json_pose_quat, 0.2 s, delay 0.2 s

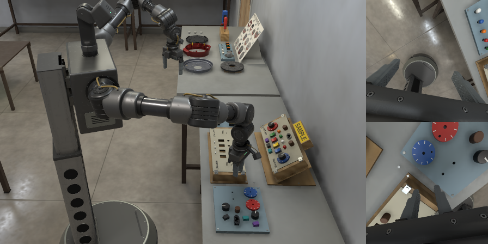R 563 -411 93, 0 0 -100, -81 -59 -1, 31. L 481 283 268, 0 0 -100, 47 -88 0, 110. Camera 1 -1415 1069, 25 80 -54, 95 -30 0
{"right": {"position": [0.563, -0.411, 0.093], "rotation": [0.003, -0.892, 0.452, -0.001], "gripper": 0.031}, "left": {"position": [0.481, 0.283, 0.268], "rotation": [0.000, -0.970, -0.242, 0.000], "gripper": 0.110}}

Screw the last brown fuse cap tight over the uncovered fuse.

{"right": {"position": [0.516, -0.519, 0.091], "rotation": [0.001, -0.991, 0.135, -0.003]}, "left": {"position": [0.481, 0.283, 0.269]}}
